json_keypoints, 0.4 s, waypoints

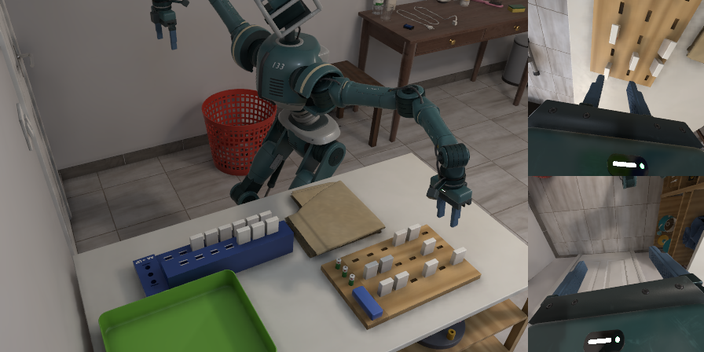R 381 -293 417, 0 0 -100, 0 100 0, 110. L 65 809 196, -8 12 -99, -14 -98 -11, 41. Base. Camera 1084 1366 1141, -45 -65 -61, -82 57 0
{"right": {"points": [380.7, -293.5, 537.2, 380.8, -358.5, 417.1, 380.9, -228.5, 417.2]}, "left": {"points": [74.4, 794.3, 314.7, 60.7, 778.8, 192.6, 69.4, 838.8, 199.2]}, "base": [0.0, 0.0, 0.000]}

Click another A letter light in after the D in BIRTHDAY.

{"right": {"points": [380.8, -293.2, 537.1, 380.8, -358.2, 417.1, 381.0, -228.2, 417.1]}, "left": {"points": [30.3, 826.9, 255.2, 13.6, 813.7, 133.2, 22.5, 873.5, 140.8]}}
